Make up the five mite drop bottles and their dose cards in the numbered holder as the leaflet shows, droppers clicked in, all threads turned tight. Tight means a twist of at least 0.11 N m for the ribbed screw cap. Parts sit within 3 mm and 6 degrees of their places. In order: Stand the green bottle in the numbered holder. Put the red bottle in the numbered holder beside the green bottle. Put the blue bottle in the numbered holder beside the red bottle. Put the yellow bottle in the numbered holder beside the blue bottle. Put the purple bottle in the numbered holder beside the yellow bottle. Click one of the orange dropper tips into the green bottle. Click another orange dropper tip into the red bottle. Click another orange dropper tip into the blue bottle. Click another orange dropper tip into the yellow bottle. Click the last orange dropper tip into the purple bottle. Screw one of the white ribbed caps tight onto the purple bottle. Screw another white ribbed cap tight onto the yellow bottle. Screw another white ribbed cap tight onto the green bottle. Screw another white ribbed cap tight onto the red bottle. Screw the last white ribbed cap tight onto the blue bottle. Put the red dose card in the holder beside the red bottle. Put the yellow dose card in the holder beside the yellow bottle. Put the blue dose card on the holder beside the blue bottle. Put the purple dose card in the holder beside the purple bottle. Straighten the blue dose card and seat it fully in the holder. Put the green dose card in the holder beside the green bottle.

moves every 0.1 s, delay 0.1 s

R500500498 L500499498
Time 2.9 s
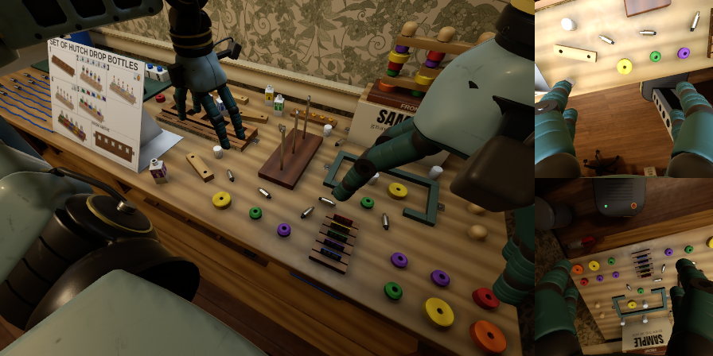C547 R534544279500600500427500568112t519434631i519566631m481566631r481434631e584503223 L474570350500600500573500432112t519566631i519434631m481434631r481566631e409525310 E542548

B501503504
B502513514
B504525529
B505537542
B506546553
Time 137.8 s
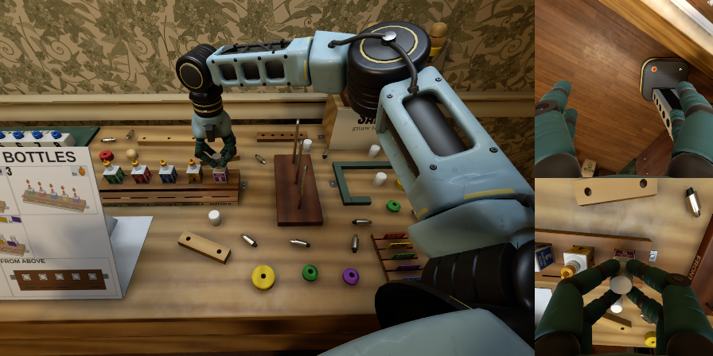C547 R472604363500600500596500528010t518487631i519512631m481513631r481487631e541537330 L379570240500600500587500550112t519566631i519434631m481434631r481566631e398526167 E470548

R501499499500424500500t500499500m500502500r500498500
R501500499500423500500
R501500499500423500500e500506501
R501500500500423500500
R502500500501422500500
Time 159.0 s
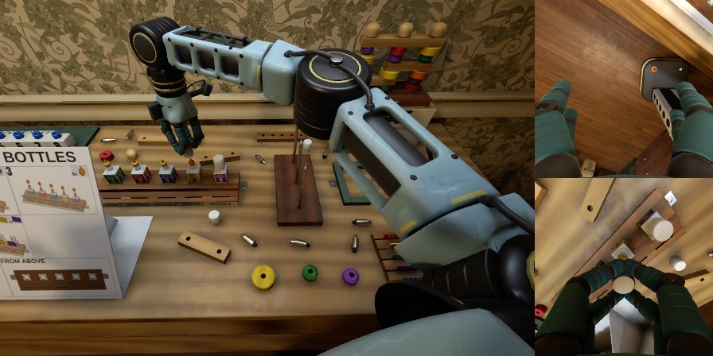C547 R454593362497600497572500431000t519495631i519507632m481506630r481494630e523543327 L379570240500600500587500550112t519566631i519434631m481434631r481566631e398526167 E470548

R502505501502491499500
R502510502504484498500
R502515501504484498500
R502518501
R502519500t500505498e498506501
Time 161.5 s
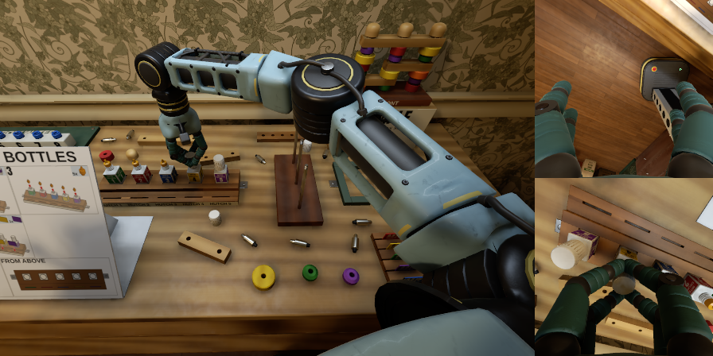C547 R454603363500600500402500480000t519495631i519506631m481506630r481495630e522544326 L379570240500600500587500550112t519566631i519434631m481434631r481566631e398526167 E470548

R502500499500579500500
R502500499500578500500
R502500500500578500500e498496498
R502500500500578500500
R501500500500578500500
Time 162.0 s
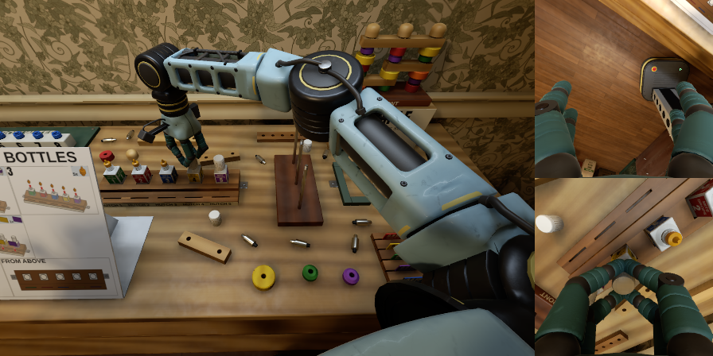C547 R454603362500600499434501575000t519495631i519505631m481506630r481495630e522543326 L379570240500600500587500550112t519566631i519434631m481434631r481566631e398526167 E470548

R502500500500578500500
R502500500500578500500e498496498
R502500500501579500500
R502500499501579500500
R502500499500579500500e497496499
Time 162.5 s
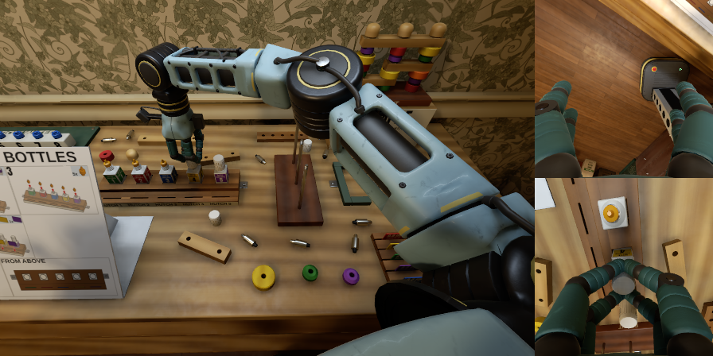C547 R454603363500600500533500595000t519495631i519505631m481506630r481495630e521541325 L379570240500600500587500550112t519566631i519434631m481434631r481566631e398526167 E470548

R502500499500578500500
R502500499500578500500
R501500500500578499500e495497496
R501500500500574499500m500481489
R501500500500553500500t499509495i500484491m500487493r500512493
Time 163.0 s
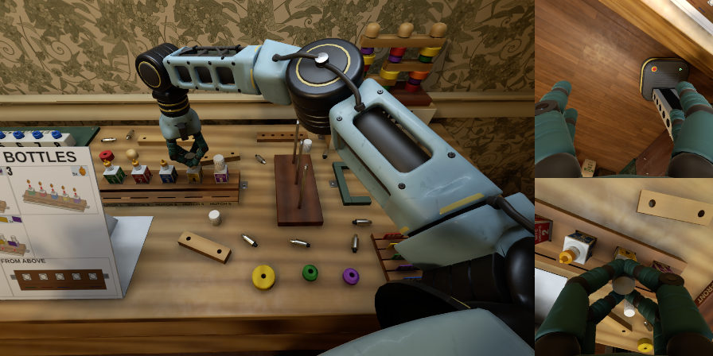C547 R454604363500600500598500519000t519495631i519505631m481506630r481495630e521540325 L379570240500600500587500550112t519566631i519434631m481434631r481566631e398526167 E470548

R502500499500525500500t499498498i500498496m500499498r500500498
R502500499500487500500t499491500i500508499m500507501r500491501
R502500499500456500500i500509500m500508501r500491501e498503500
R502500500500436500500t500493501r500492501
R501500500500427501500t500496501r500494501
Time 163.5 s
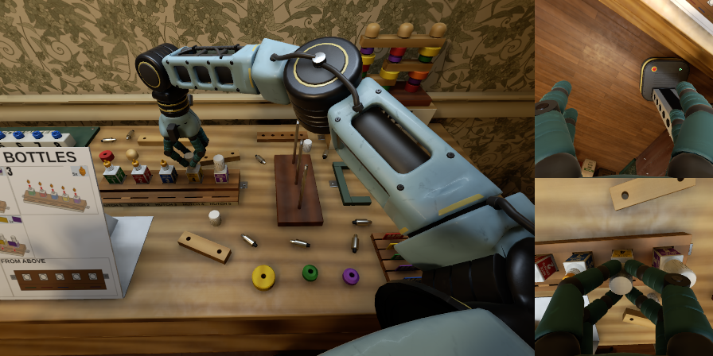C547 R454604362500600499599500511008t518487631i519512630m481512631r481488630e521540325 L379570240500600500587500550112t519566631i519434631m481434631r481566631e398526167 E470548

R501499500500424501500r500497501e500505501
R501499500500423501500t500499500r500499500
R502499499500423501500t500501500r500501500
R502500499500423501500t500501500r500501500e500504501
R502500499500423500500
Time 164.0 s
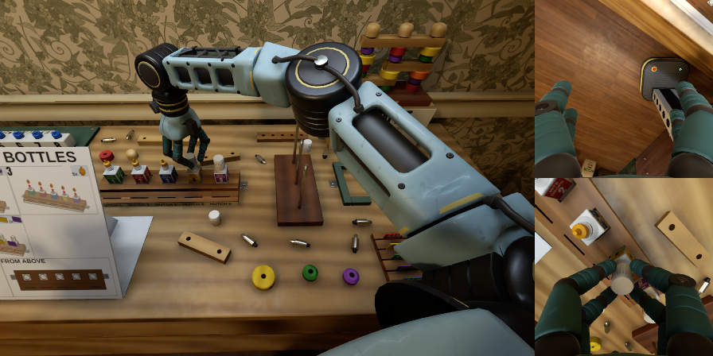C547 R454604363500600500543500590013t518485631i519514631m481514631r481485631e521542326 L379570240500600500587500550112t519566631i519434631m481434631r481566631e398526167 E470548

R502499500500422500500
R502499499500422500500
R502499499500422501500e499503501
R502500499500423501500
R501499499500423501500
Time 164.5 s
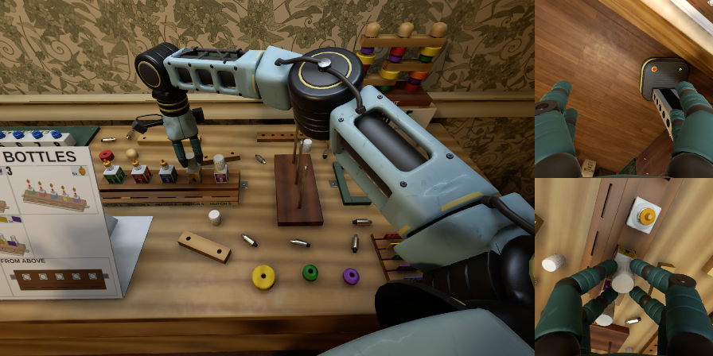C547 R454603363500600500443500582013t518486631i519514631m481514631r481485631e522542326 L379570240500600500587500550112t519566631i519434631m481434631r481566631e398526167 E470548

R501499499500423500500
R501499499500422500500e497504500
R502500500500422500500
R502500500500422500500
R502500500500423500500
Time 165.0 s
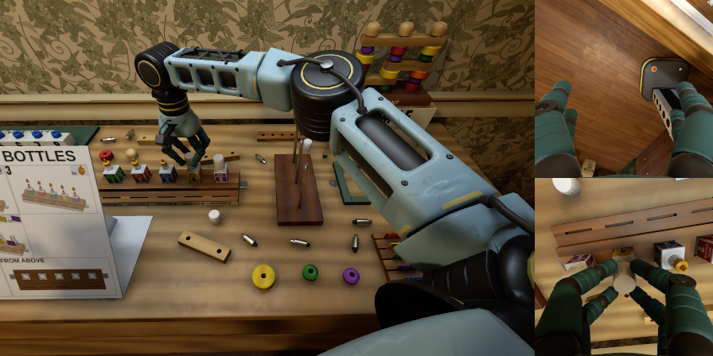C547 R454603363500600500400500493013t518486631i519514631m481514631r481485631e522544326 L379570240500600500587500550112t519566631i519434631m481434631r481566631e398526167 E470548

R502500499500423500500e497503500
R502499499500423500500
R501499499500423501500
R501499499500422501500e498502500
R502499500500422501500
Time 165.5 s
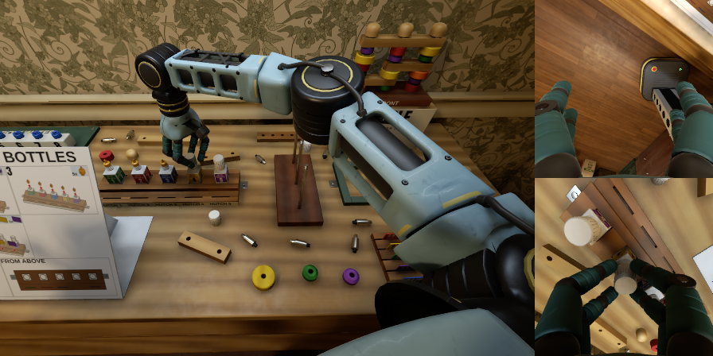C547 R454604362500600499455500411013t518486631i519514631m481514631r481485631e522546327 L379570240500600500587500550112t519566631i519434631m481434631r481566631e398526167 E470548

R502499500500422500500
R502499500500423500500t500505500i500496500m500495500r500505500
R501500499500423500500e498501498
R501500499500427501500t500505500i500495500r500505500
R501499499500446501500t500505500i500495500m500495500r500505500
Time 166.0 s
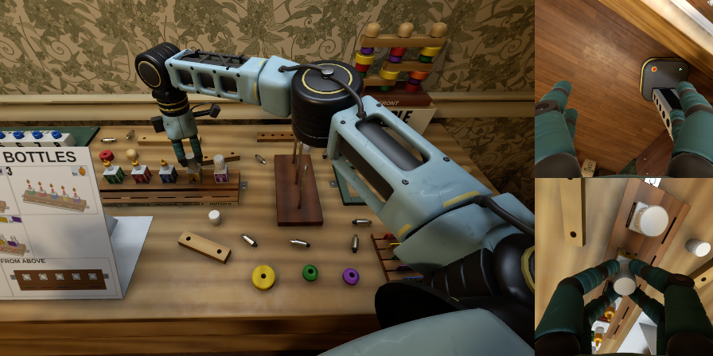C547 R454604362501600499554499416006t518490631i519512631m481511631r481489631e522546327 L379570240500600500587500550112t519566631i519434631m481434631r481566631e398526167 E470548

R502499499500468501500t500505500i500495500m500495500r500505500
Rt500504500i500495500m500495500r500505500
R502500500t500503499i500497499m500497499r500503499
Rt500508496i500489494m500489494r500511494
Rt500515493i500479489m500480489r500521489
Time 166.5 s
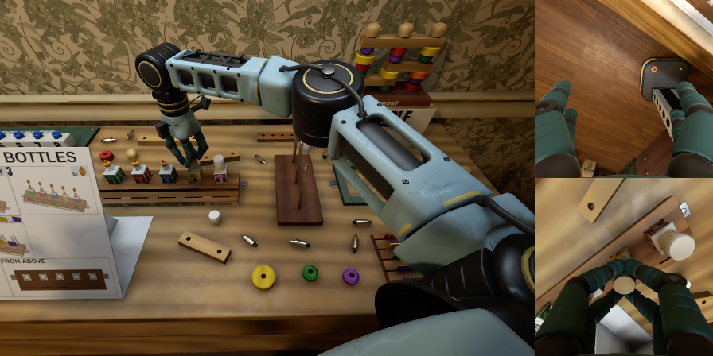C547 R454604362500600499582500442000t518494632i519508631m481507631r481493631e522547327 L379570240500600500587500550112t519566631i519434631m481434631r481566631e398526167 E470548

Rt500516492i500477487m500477487r500523487
Rm500478488
hold
R503499499
hold
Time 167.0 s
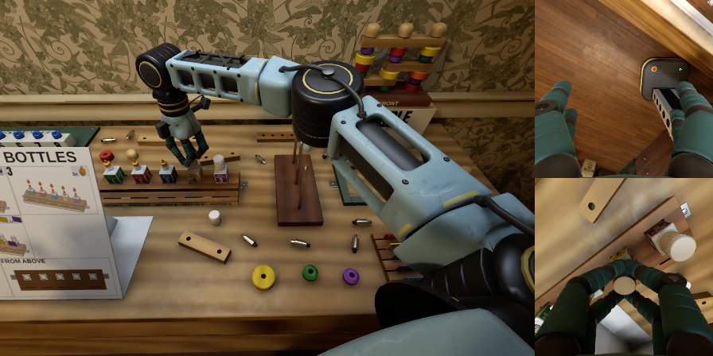C547 R454604363500600499582500442000t519496631i519506631m481505631r481495631e522547327 L379570240500600500587500550112t519566631i519434631m481434631r481566631e398526167 E470548

R503499500
hold
hold
hold
R501500499501523500500
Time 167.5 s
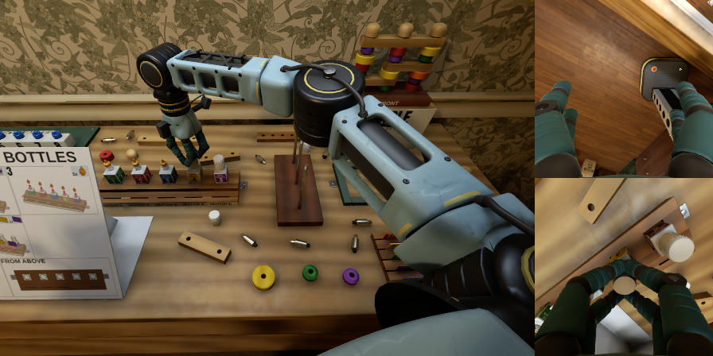C547 R455604363500600499582500442000t519496631i519506631m481505631r481495631e523547327 L379570240500600500587500550112t519566631i519434631m481434631r481566631e398526167 E470548

R501500499501546500500
R501500499501566500500e499498499
R501500499501574500500
R501500499500577500500
R502500499500578500500e496497499
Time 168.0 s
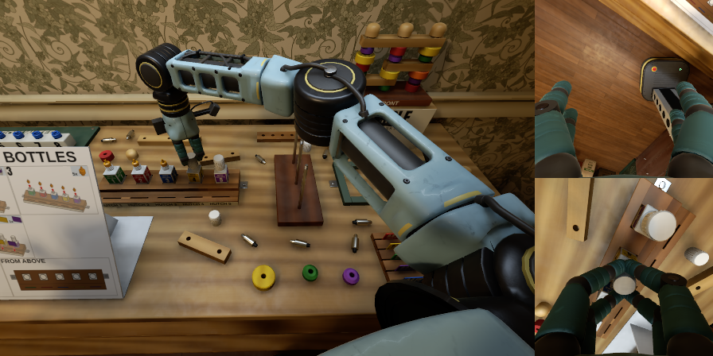C547 R454604363500600501529501404000t519496631i519506631m481505631r481495631e523546327 L379570240500600500587500550112t519566631i519434631m481434631r481566631e398526167 E470548

R502500499500578500500
R502499499500578500500
R502499499500579500500e497497498
R502500500500579500500
R502499500500579500500
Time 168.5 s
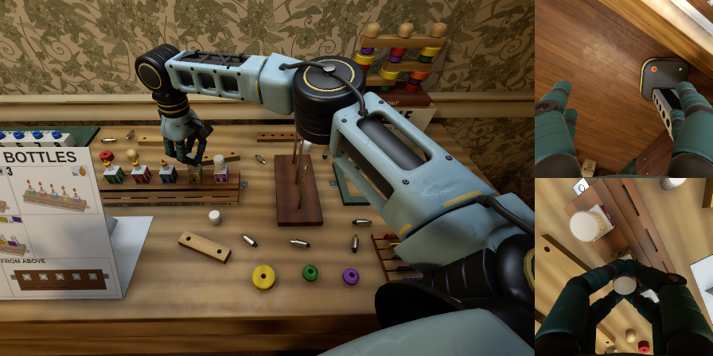C547 R454604362500600501431501427000t519496631i519506631m481505631r481495631e523545327 L379570240500600500587500550112t519566631i519434631m481434631r481566631e398526167 E470548

R502500500500578501500e498497499
R502500499500578501500
R502500499500578501500
R502499500500578501500
R501499500500578500500e497497497
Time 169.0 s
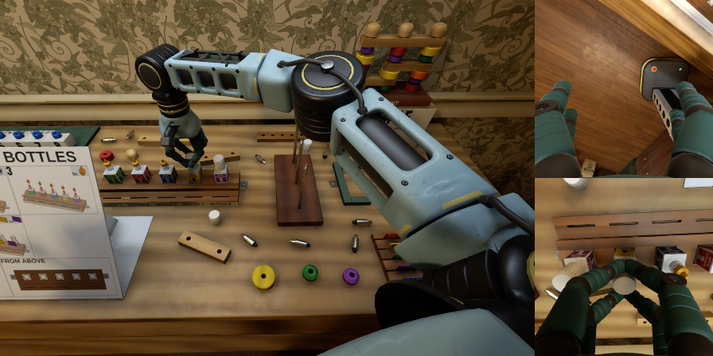C547 R455604362500600500403500523000t519496631i519506631m481505631r481495631e523544327 L379570240500600500587500550112t519566631i519434631m481434631r481566631e398526167 E470548

R501500500500578500500
R501500500500578500500
R502500499500578500500e498494497
R502500499501578500500
R502500499501579500500
